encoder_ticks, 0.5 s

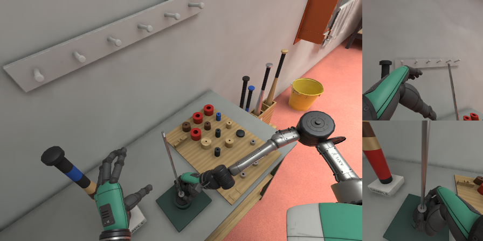R joints 119 34 -109 113 -126 43 -68, 540 64 69, -2 56 -83, 100 1 -1, 9, tips 18 29 109, 18 62 111, 6 45 63, -10 43 56, -22 42 51. L joints 80 76 -32 125 69 -30 60, 541 162 412, 55 -71 -44, -66 -5 -75, 96, tips 15 12 123, 21 -106 124, 4 -106 125, -13 -107 122, -28 -104 102. Torso joints 145. Base. Camera 265 175 839, 57 -35 -75, -63 -77 -11
3405,2433,803,3336,609,2538,1270,9,18,29,109,18,62,111,6,45,63,-10,43,56,-22,42,51,2955,2907,1689,3465,2837,1706,2736,96,15,12,123,21,-106,124,4,-106,125,-13,-107,122,-28,-104,102,145,0,0,2048

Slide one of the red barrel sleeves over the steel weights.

3404,2432,802,3335,611,2539,1269,68,16,-11,124,15,102,124,6,43,74,-10,41,63,-21,39,59,2955,2907,1689,3465,2837,1706,2735,96,15,12,123,21,-106,124,4,-106,125,-13,-107,122,-28,-104,102,145,0,0,2048
